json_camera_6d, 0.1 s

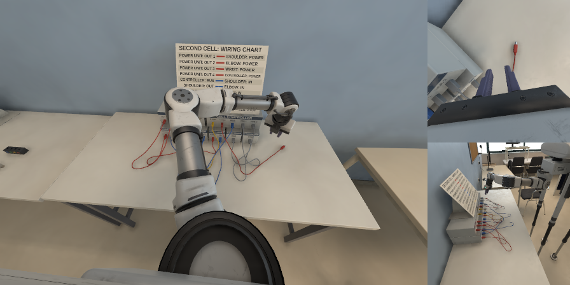R 304 -47 702, 22 40 89, 80 45 -39, 27. Base. Head 5 49. Camera 625, 0 -66 -75
{"arm": {"position": [0.304, -0.047, 0.702], "rotation": [0.555, -0.801, 0.226, 0.804, 0.445, -0.395], "gripper": 0.027}, "base": [0.000, 0.000, 0.000], "head": [0.090, 0.849]}

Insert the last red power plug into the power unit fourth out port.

{"arm": {"position": [0.360, -0.040, 0.716], "rotation": [0.666, -0.727, 0.165, 0.700, 0.533, -0.475], "gripper": 0.027}, "base": [0.000, 0.000, 0.000], "head": [0.088, 0.849]}
